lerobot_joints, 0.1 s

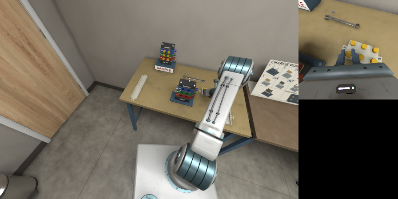R joints 27 60 -11 95 119 36 31, 656 -303 63, 73 2 -68, 10 -99 8, 20. Torso joints 605. Base. Camera -3 152 808, 59 2 -80, 3 -100 0
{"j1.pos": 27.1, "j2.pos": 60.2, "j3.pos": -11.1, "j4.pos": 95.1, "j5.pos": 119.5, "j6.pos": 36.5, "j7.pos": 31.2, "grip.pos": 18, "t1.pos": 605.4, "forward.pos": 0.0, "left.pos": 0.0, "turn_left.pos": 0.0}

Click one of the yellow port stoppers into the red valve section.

{"j1.pos": 24.0, "j2.pos": 56.3, "j3.pos": -16.2, "j4.pos": 105.9, "j5.pos": 128.3, "j6.pos": 46.9, "j7.pos": 7.7, "grip.pos": 0, "t1.pos": 605.3, "forward.pos": 0.0, "left.pos": 0.0, "turn_left.pos": 0.0}
